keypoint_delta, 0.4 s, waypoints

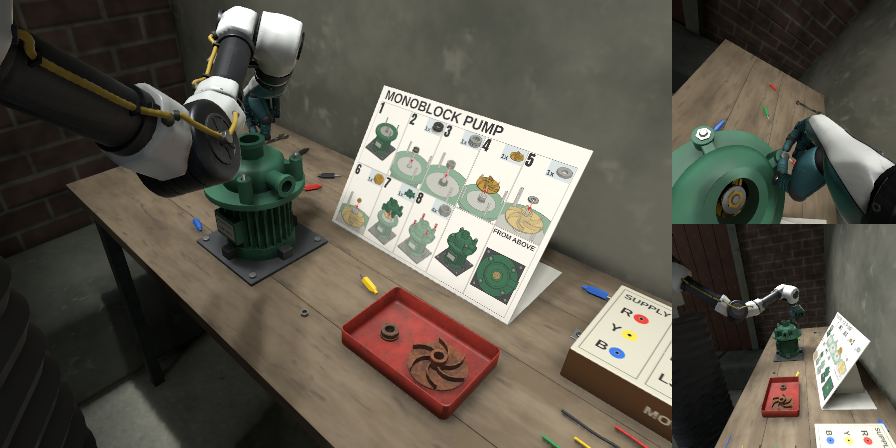R -153 401 874, 1 100 -10, -48 9 87, 3, tips 18 34 107, 18 61 108, 6 43 74, -10 40 65, -21 39 59. Base. Camera 592, -1 57 82, 100 1 0

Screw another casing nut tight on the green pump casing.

R500499500499500509496498496t500501498i501495498m500500497r500500498l500500497 B500500500
